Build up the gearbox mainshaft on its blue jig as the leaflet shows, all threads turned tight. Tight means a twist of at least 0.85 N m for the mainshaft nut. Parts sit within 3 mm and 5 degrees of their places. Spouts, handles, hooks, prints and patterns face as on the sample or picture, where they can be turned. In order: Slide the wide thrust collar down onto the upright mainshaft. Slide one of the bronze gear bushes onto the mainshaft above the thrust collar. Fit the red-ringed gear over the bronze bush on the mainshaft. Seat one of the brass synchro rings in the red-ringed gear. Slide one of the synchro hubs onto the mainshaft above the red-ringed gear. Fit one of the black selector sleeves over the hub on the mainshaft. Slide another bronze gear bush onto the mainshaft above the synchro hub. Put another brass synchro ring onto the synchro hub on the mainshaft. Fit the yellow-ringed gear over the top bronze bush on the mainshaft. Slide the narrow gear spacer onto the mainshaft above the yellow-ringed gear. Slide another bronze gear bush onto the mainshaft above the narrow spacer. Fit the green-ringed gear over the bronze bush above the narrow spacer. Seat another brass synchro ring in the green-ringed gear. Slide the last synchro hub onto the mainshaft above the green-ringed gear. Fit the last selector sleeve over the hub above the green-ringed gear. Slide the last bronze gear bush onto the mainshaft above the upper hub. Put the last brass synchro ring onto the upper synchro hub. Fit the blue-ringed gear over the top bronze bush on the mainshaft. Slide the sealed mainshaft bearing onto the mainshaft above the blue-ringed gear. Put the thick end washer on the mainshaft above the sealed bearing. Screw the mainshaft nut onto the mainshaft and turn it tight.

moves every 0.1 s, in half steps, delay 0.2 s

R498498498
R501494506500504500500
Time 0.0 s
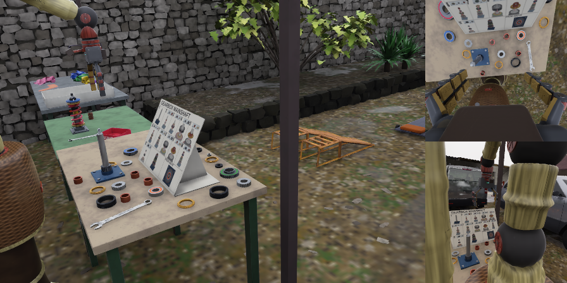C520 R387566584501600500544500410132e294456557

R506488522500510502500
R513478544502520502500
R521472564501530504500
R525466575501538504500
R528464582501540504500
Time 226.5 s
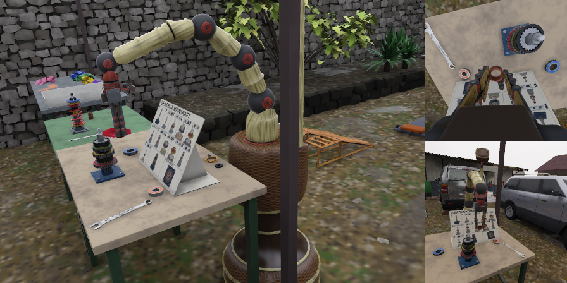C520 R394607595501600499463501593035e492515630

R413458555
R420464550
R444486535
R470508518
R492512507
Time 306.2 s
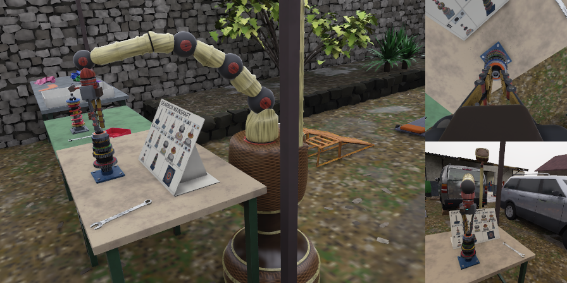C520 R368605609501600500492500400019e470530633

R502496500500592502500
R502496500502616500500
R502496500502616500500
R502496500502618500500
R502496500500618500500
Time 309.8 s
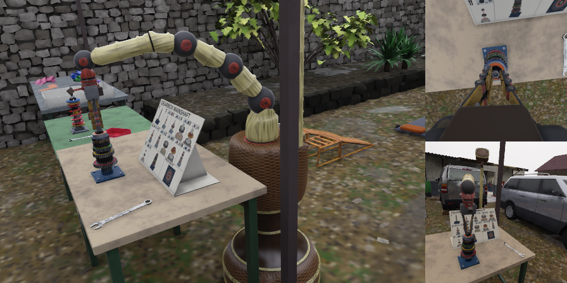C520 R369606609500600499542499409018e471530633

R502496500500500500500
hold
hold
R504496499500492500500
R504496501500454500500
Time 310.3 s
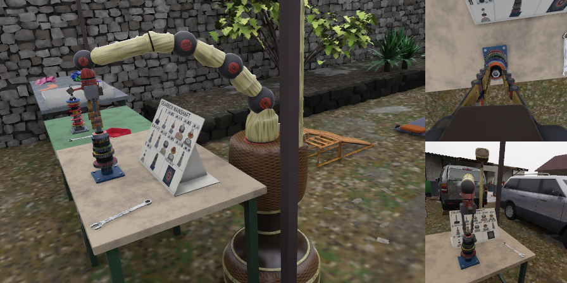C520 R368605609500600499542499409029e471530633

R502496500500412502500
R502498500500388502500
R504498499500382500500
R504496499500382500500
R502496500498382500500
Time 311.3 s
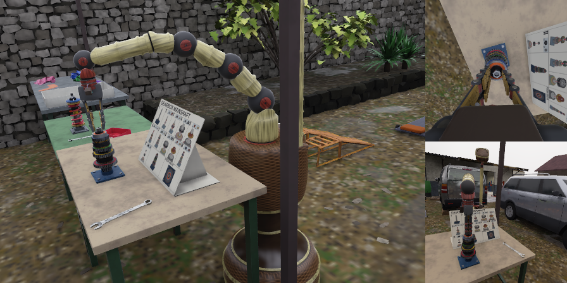C520 R368606609500600500592500538029e471530633

R502496500498382502500
R502496500500384502500
R504496501500384500500
R504498499500382500500
R504498499500382500500
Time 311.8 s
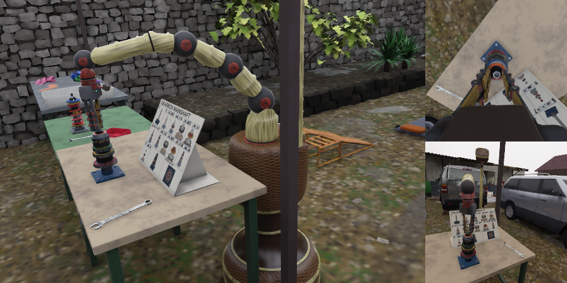C520 R368605609500600499514501599029e471530634

R504496501500382500500
R504494501498384500500
R504496501498384500500
R504498501498382500500
R504498501500382502500
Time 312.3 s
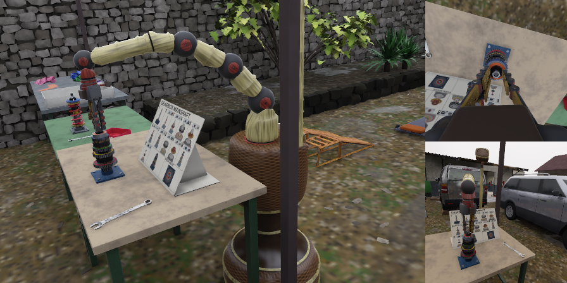C520 R368605609500600500423500563029e471530633

R502496500500382502500
R502494500500382502500
R504496501500382500500
R504496501498384500500
R504498499498384500471
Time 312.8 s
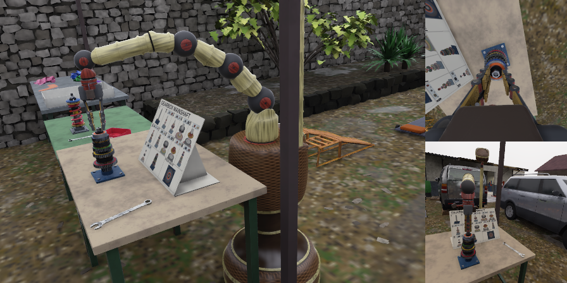C520 R368605609500600500406500466029e471530633

R502496500500384500500
R502496500500390500500
R502496500500428500500
R502498498498470500500
hold
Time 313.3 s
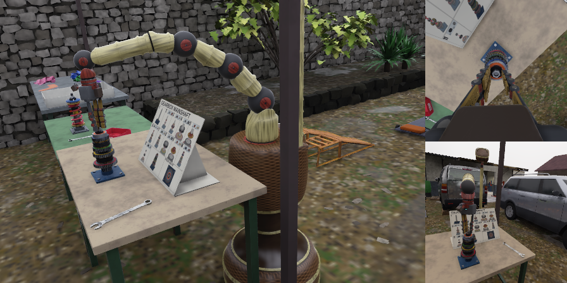C520 R368605609500600500478500402026e471530633

R504496501500500502500
hold
hold
R504496499500546500500
R504496499500592500500
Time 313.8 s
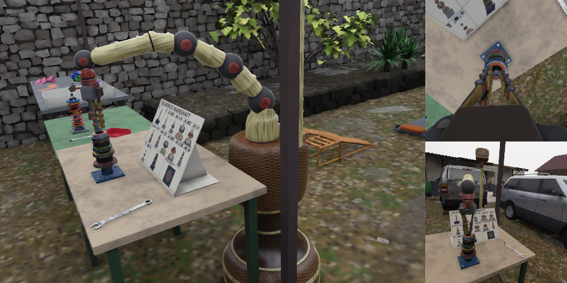C520 R368605609500600500492500400018e471530634

R504496499500616500500
R504496499500616500500
R504496499500618498500
R504496499500618498500
R502496498502618500500
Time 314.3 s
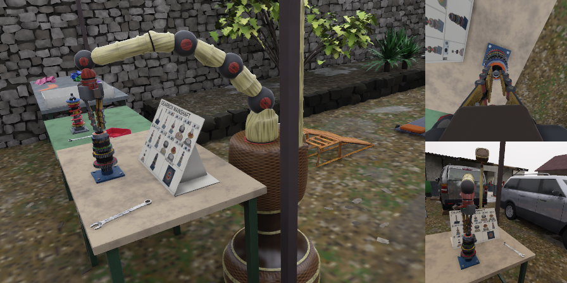C520 R368606609500600500429499430018e471530634

R503496497502616500500
R503496497502616500500
R503496497500618500500
R503496497500618500500
R501496496500618500500
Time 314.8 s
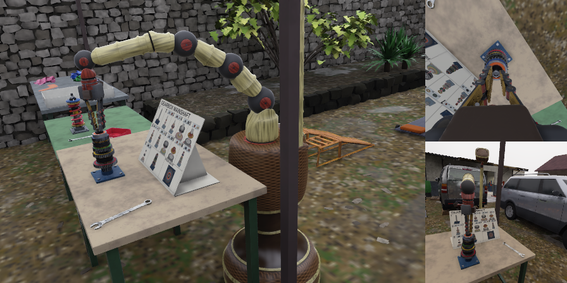C520 R369606609500600500403500525018e471530633

R500496498500618500500
R500496498500618500500
R500496498502616502500
R500496498502616502500
R500496498502618502500
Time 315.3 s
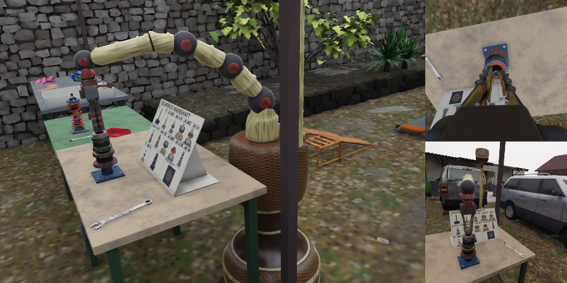C520 R369606609501600500472500596018e471530633

R500496498500618500500
R500496500502618500500
R500496500502618500500
R500496500502618502500
R500496500502616502500
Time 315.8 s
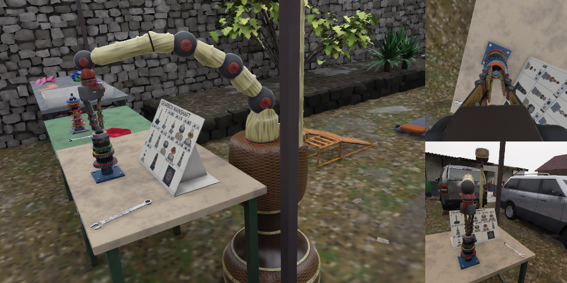C520 R369606609501600500567500574018e470530633

R500496500502616500500
R500496500502618500500
R502496500502618500500
R502496500502618502500
R502496500502618500500
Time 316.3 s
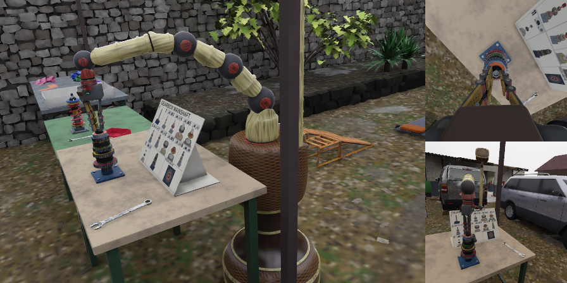C520 R368606609501600500598499481018e470530633

R502496500502610500500
R502496500502572500500
hold
hold
hold
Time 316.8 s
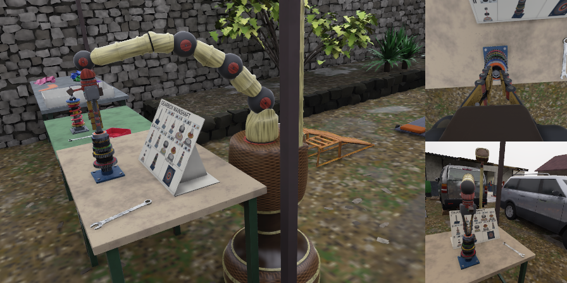C520 R368606609500600500544499410018e470530633

R504496501500500502511
hold
hold
hold
hold
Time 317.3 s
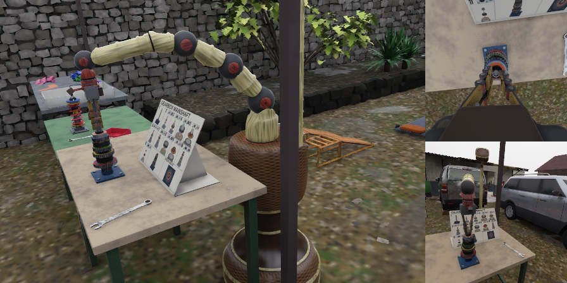C520 R368606609500600499542499409018e471530634

hold
R502496500500476500500
R502496500500432500500
R504498501500398500500
R504498499500384500500
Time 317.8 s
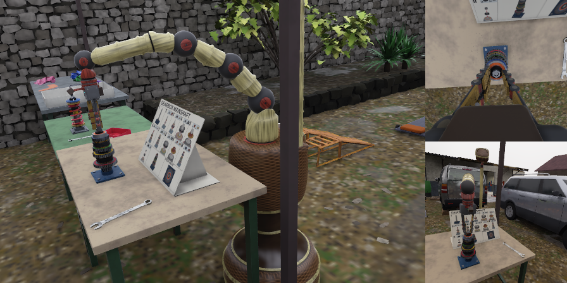C520 R368606609500600500552500415029e471530634

R504496499500382500500
R504496499498382500500
R504496501498382500500
R504496501498382500500
R504496501500384500500
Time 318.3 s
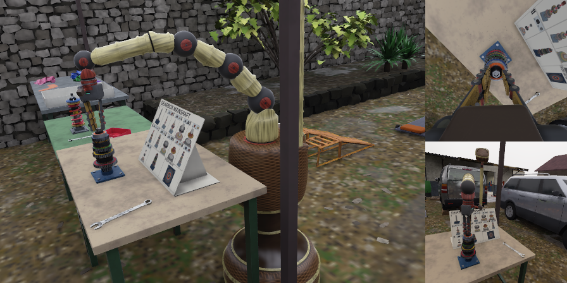C520 R369606609500600500600500499029e471530633

R502496500500384500500
R502496500500382500500
R502496500498382500500
R504498501498382500500
R502498500498384502500
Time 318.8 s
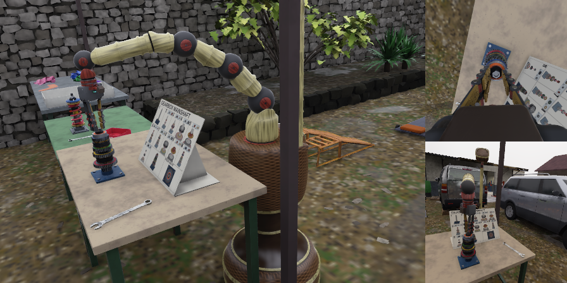C520 R368606609500600500553500585029e471530633

R502496500498384502500
R502496500500382500500
R502496498500382500500
R502498498500382500500
R502496498498382502500
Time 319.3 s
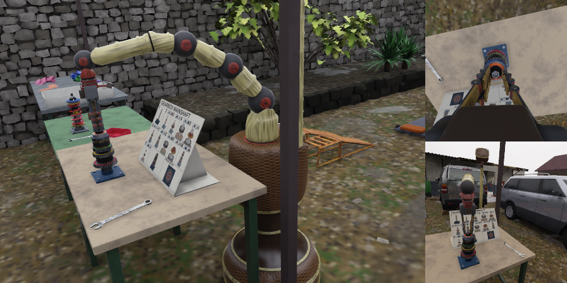C520 R368606609500600500454500589029e471530634

R504496501500382502500
R504496501500384500500
R504496499500384500500
R502498498498382500500
R502496498498382500500
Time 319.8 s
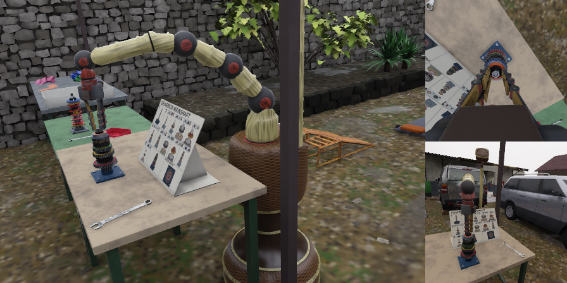C520 R368606609500600500401500517029e471530633

R504496499500384500500
R504496499500384502500
R504496499498382502471
R504496501498382500500
R504496501500408500500
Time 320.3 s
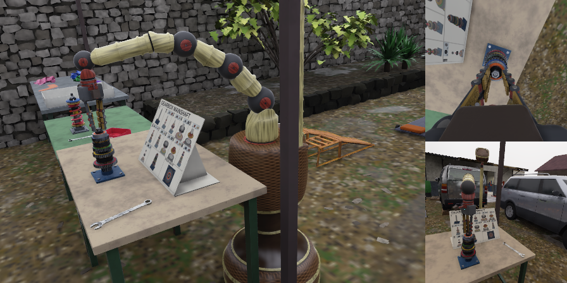C520 R368606608500600500442500418029e471530633

R502498500500452500500
hold
R504496501500498500500
hold
hold
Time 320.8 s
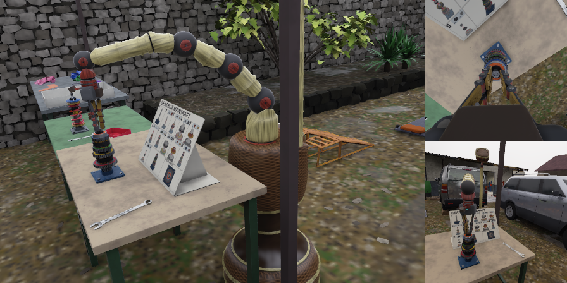C520 R368606609500600500491500400019e470530633

hold
hold
R502496500500546500500
R502496500500592500500
R502496500502616500500
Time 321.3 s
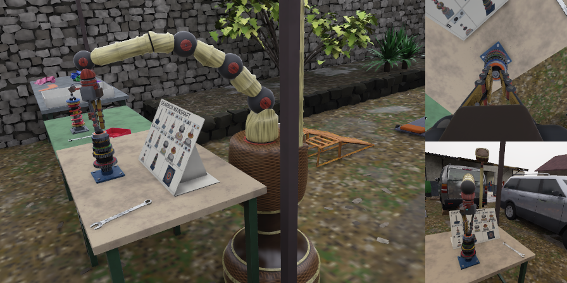C520 R368606609500600500490500401018e471530633

R502496500502616500500
R502496500502616500500
R502496500502618500500
R502496500502618500500
R502496500502618500500
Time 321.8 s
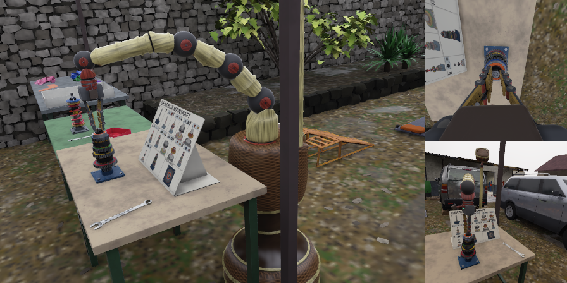C520 R368606609500600500411500455018e471530633

R504496501500616500500
R504496499500616500500
R504496499500618500500
R502496498500618500500
R502496498500618500500
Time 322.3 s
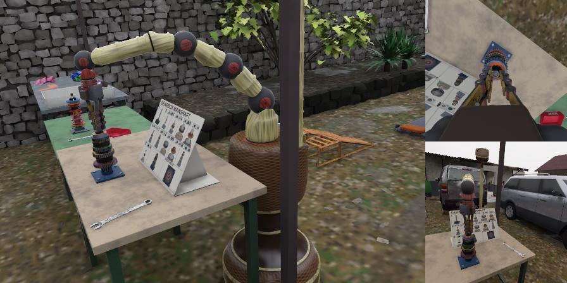C520 R368606609500600500415500553018e471530634

R502496498502618500500
R502496498502618500500
R502496498502616500500
R502496498500616502500
R502496498502618502500
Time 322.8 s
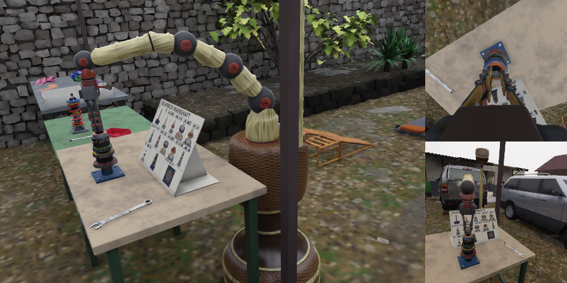C520 R369606609501600500492500600018e471530633

R502496498502618500500
R502496498502618500500
R502496498500618500500
R502496498502618500500
R502496498502616500500
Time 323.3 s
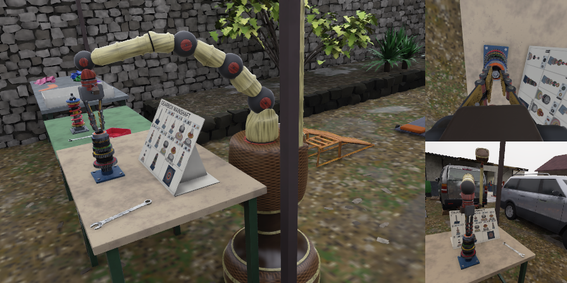C520 R369606609500600500587500550018e471530633

R502496498502616500500
R500496498500618502500
R500496498502618502500
R500496498502618500500
R500496500502610500500
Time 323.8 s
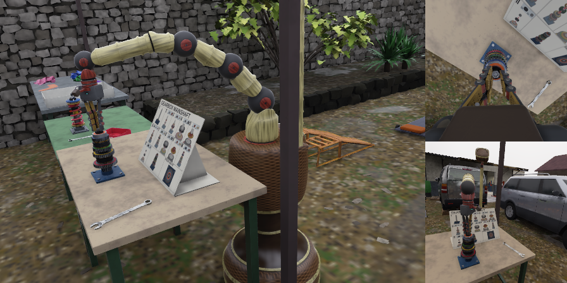C520 R369606609500600499588499452018e471530633

R502496500500572502500
hold
hold
hold
R502496500500502500511
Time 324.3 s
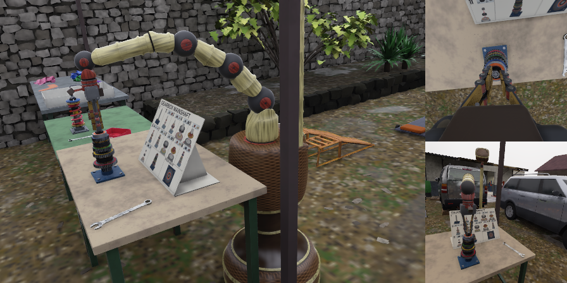C520 R369606609500600499543499410018e471530634

hold
hold
hold
hold
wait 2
R504496499
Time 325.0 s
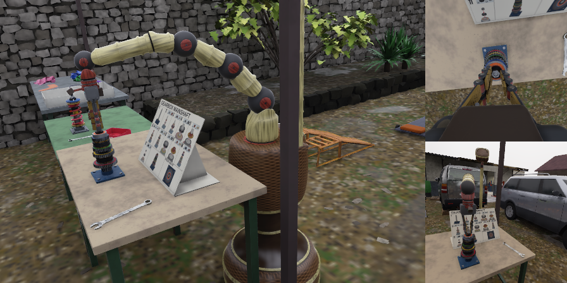C520 R368606609500600499542499409024e471530634

R504496499500476500500
R504496499500434500500
R502496500500402500500
R502496500500390500500
R502496500500388500500
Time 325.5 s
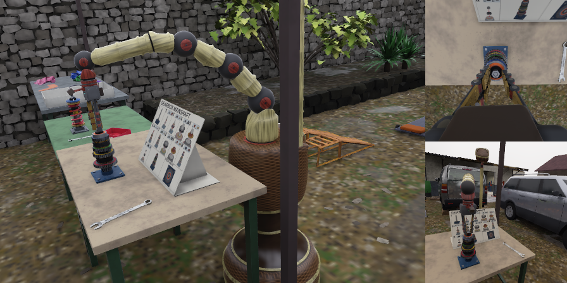C520 R369606608500600499559499419029e471530633

R504496501498388500500
R504496501498388500500
R504498501498388502500
R502498498500388502500
R502496498500388500500
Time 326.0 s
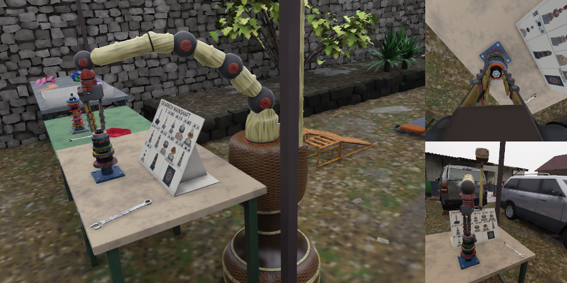C520 R368606609501600500600499504029e471530633

R502496500500388500500
R504496501498388500500
R504496501498388500500
R504496501500388500500
R504498501500388500500
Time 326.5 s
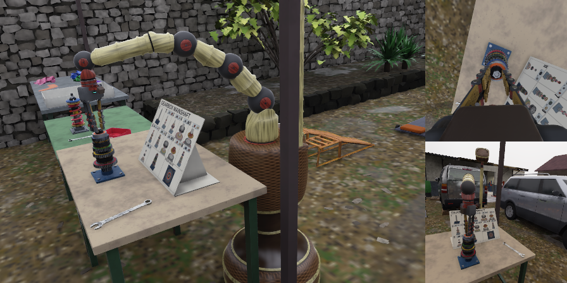C520 R368606609500600500553500585029e471530633

R504498499500388500500
R504496499498388500500
R504496501498388500500
R502496500498388500500
R502496500500388502500
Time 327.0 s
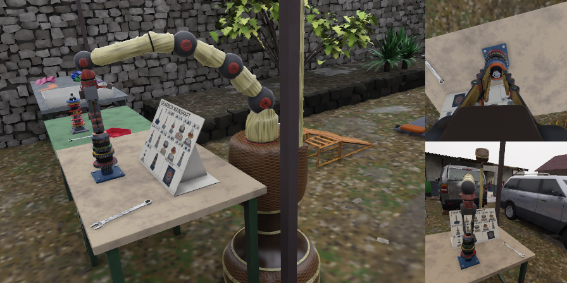C520 R369606608500600500458500591029e471530633

R502496500500388502500
R504496501500388502500
R504496501500388500471
R504496501500388500500
R504496499498412500500
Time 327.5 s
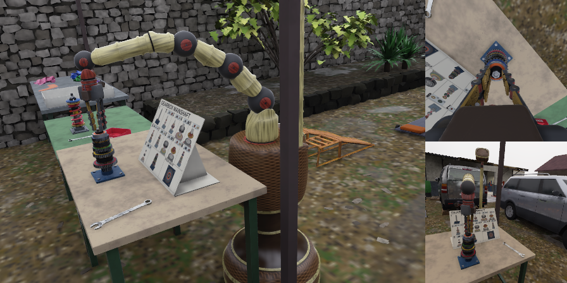C520 R368606609500600500401500516029e471530633

R504498499498454500500
R504496501500486500500
hold
R504496501
hold
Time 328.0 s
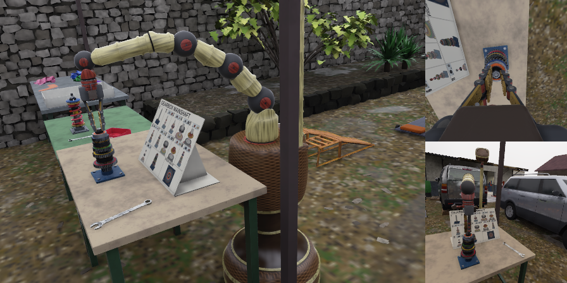C520 R369606609500600499410500457019e471530633

hold
hold
hold
R504496501500544500500
R504496501500590500500
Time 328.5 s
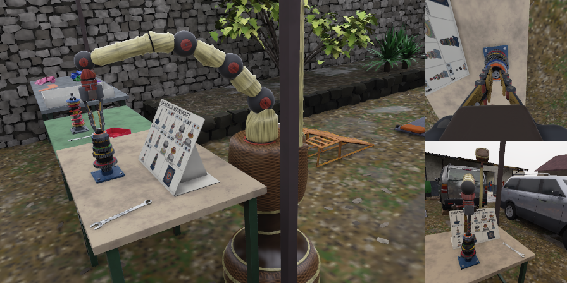C520 R369606609500600500410500457017e471530633

R504496501502614500500
R506496501502616500500
R506496499500616498500
R505496497500616500500
R503496497500616500500
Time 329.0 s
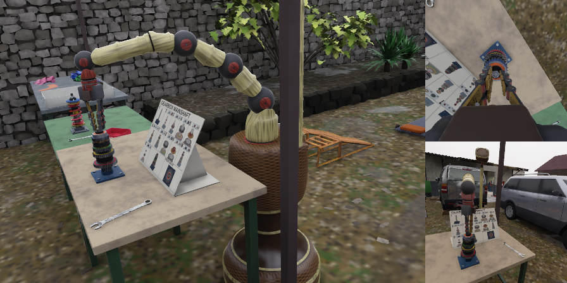C520 R368606609499600500403499523018e471529633

R501496496500616500500
R501496496500618500500
R505498497500616500500
R505496497500616500500
R503496497500616500500
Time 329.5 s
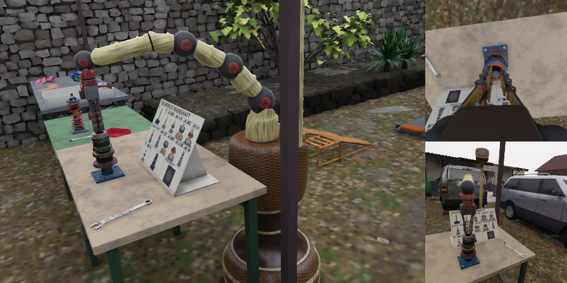C520 R368606609500600500467500594018e471530633

R501496496500616500500
R498496498502616502500
R503498497500616502500
R501496496500608502500
R500496498500572502500
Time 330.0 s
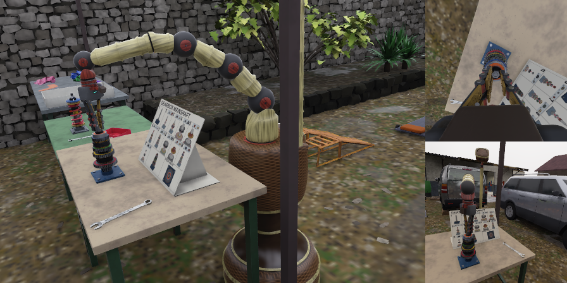C520 R369606609501600500561499579018e470530633

hold
R500496500
hold
hold
R500496500500500500516
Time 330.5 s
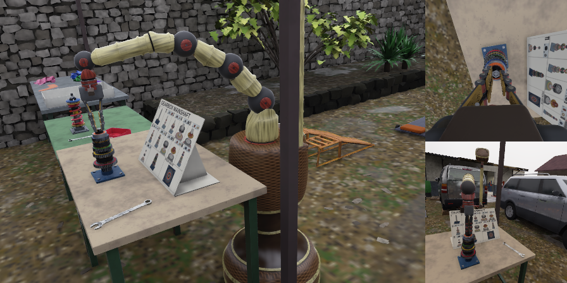C520 R369606609500600500592500539017e471530633

hold
hold
hold
hold
hold
hold
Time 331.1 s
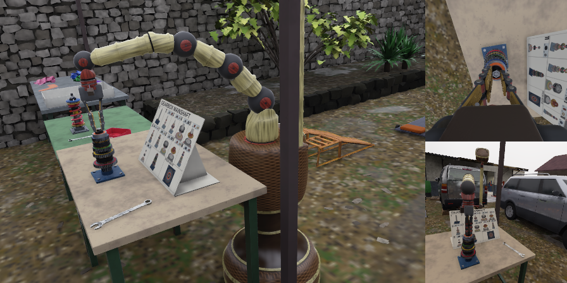C520 R369606609501600500592499538020e470531633

hold
hold
hold
hold
R504488499
R504474499e491496496
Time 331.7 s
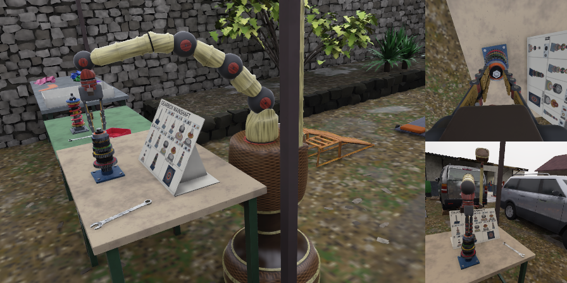C520 R368606609500600500592500539034e470530633

R502456500e491480496
R502444500e491470496
R504450501e491472496
R504456499e489476496
R502462498e489478496
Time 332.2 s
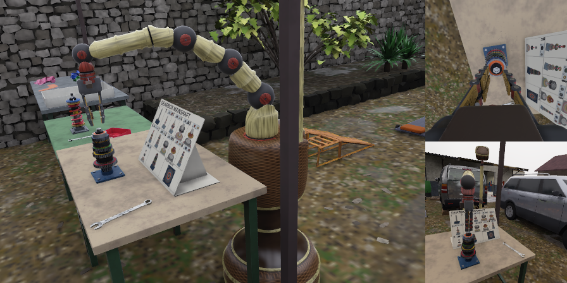C520 R368598609500600500592500539034e471525633

R502460500e489478496
R504462501e491478496
R504460501e491478496
R504462501e489478496
R502464500e489478496
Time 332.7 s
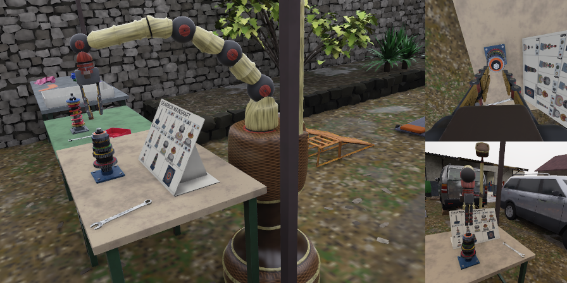C520 R368588609500600500592500539034e471515633

R502472500e489478496
R504484499e489490496
hold
hold
hold
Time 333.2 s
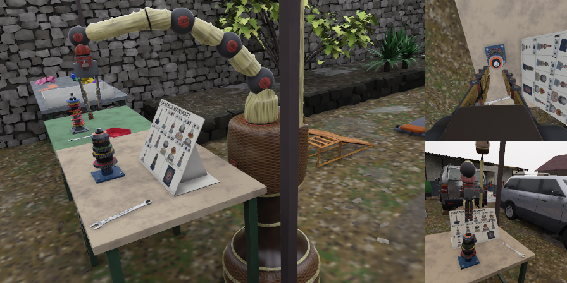C520 R368582609500600500592500539034e471507633

R502494500
R504494501500500502506
R505500495500492502500
R507506487500480500500
R512516474500462500500
